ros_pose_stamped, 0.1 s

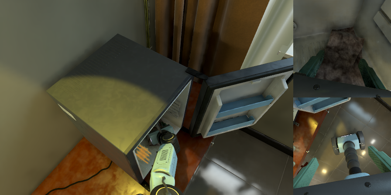R 356 29 1310, 0 0 -100, 0 -100 0, 110. L 607 445 872, 72 19 -67, 23 -97 -2, 76. Camera 188 505 1785, 55 -4 -83, -17 -98 -6
right_pose: {position: {x: 0.3556, y: 0.0288, z: 1.3101}, orientation: {x: 1.000, y: 0.000, z: 0.001, w: 0.000}}
right_gripper: {position: 0.1100}
left_pose: {position: {x: 0.6065, y: 0.4445, z: 0.8719}, orientation: {x: -0.907, y: -0.104, z: -0.404, w: 0.056}}
left_gripper: {position: 0.0760}

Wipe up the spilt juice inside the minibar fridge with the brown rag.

right_pose: {position: {x: 0.3560, y: 0.0288, z: 1.3098}, orientation: {x: 1.000, y: 0.000, z: 0.000, w: 0.000}}
left_pose: {position: {x: 0.6320, y: 0.4550, z: 0.8679}, orientation: {x: -0.907, y: -0.098, z: -0.405, w: 0.052}}
